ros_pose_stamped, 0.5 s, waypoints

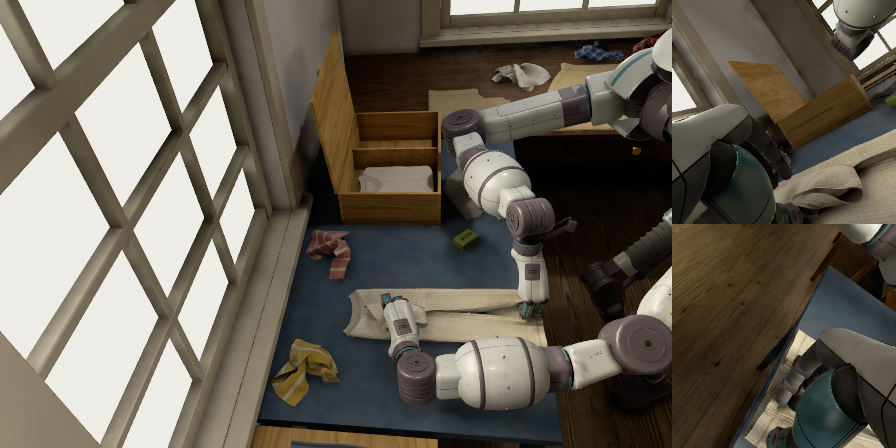R 568 114 32, -14 -31 -94, 36 87 -34, 28, tips 21 33 153, 30 82 155, 6 81 154. L 911 74 52, -3 -64 -77, 3 77 -64, 30, tips 22 -32 153, 29 -84 155, 6 -82 154. Base. Camera 1153 883 1156, -12 -73 -67, -96 26 -11
right_pose: {position: {x: 0.5684, y: 0.1140, z: 0.0320}, orientation: {x: -0.194, y: -0.965, z: 0.170, w: 0.040}}
right_gripper: {position: 0.0283}
right_thumb: {thumb_x: 0.0214, thumb_y: 0.0328, thumb_z: 0.1530}
right_index: {index_x: 0.0296, index_y: 0.0818, index_z: 0.1545}
right_middle: {middle_x: 0.0057, middle_y: 0.0810, middle_z: 0.1539}
left_pose: {position: {x: 0.9111, y: 0.0743, z: 0.0517}, orientation: {x: -0.019, y: -0.941, z: 0.338, w: 0.007}}
left_gripper: {position: 0.0301}
left_thumb: {thumb_x: 0.0218, thumb_y: -0.0323, thumb_z: 0.1533}
left_index: {index_x: 0.0294, index_y: -0.0836, index_z: 0.1550}
left_middle: {middle_x: 0.0061, middle_y: -0.0819, middle_z: 0.1545}
base: {forward: 0.0000, left: 0.0000, turn_left: 0.000}

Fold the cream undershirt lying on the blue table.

right_pose: {position: {x: 0.5672, y: 0.1118, z: 0.0340}, orientation: {x: -0.194, y: -0.965, z: 0.170, w: 0.040}}
right_gripper: {position: 0.0295}
right_thumb: {thumb_x: 0.0217, thumb_y: 0.0326, thumb_z: 0.1532}
right_index: {index_x: 0.0294, index_y: 0.0825, index_z: 0.1547}
right_middle: {middle_x: 0.0057, middle_y: 0.0830, middle_z: 0.1541}
left_pose: {position: {x: 0.9108, y: 0.0705, z: 0.0553}, orientation: {x: -0.019, y: -0.941, z: 0.338, w: 0.007}}
left_gripper: {position: 0.0306}
left_thumb: {thumb_x: 0.0212, thumb_y: -0.0327, thumb_z: 0.1531}
left_index: {index_x: 0.0294, index_y: -0.0836, index_z: 0.1547}
left_middle: {middle_x: 0.0061, middle_y: -0.0837, middle_z: 0.1547}
